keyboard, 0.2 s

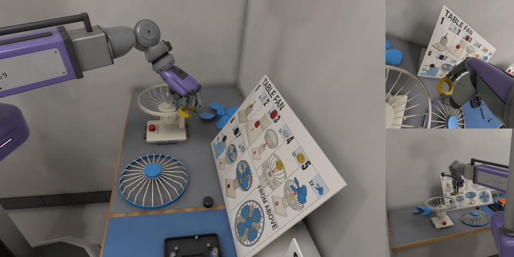R -12 409 629, 0 100 0, 91 0 -41, 40, tips 15 16 122, 23 71 123, 6 71 123, -8 28 65, -16 31 56. Camera 596, 1 61 79, 100 -1 0

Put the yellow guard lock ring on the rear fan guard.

> a21 r12 w38 q7 x15
